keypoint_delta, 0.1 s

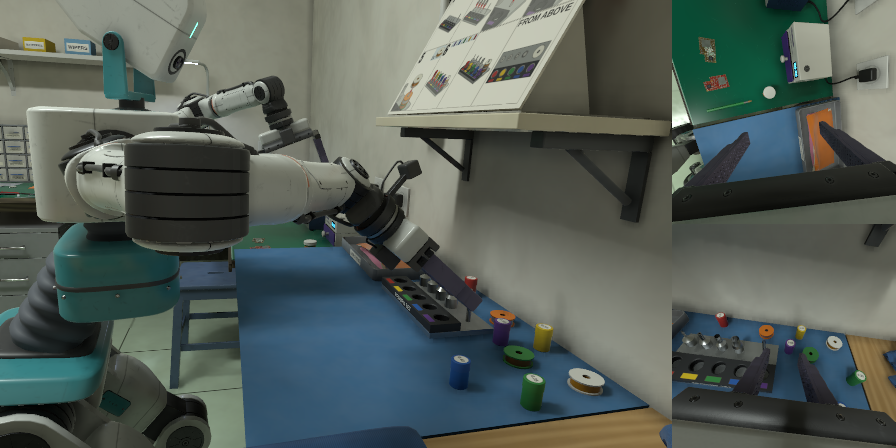R 204 243 645, 75 64 18, 23 0 -97, 52. L -75 157 1154, 36 93 8, 90 -37 21, 128. Base. Camera 326, 1 21 98, 100 -4 0

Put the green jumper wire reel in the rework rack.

R517505465500500499500500499 L500500500500500500500500500 B500500500
